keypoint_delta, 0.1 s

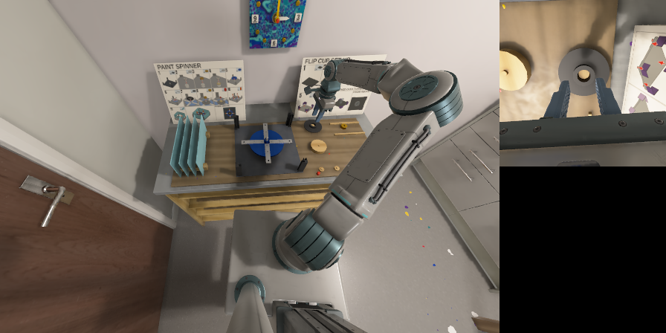R 325 573 627, 0 100 0, -13 0 99, 35. Base. Camera 660, 0 86 51, 100 0 0

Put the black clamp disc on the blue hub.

R504502503500500500499500500 B500500500
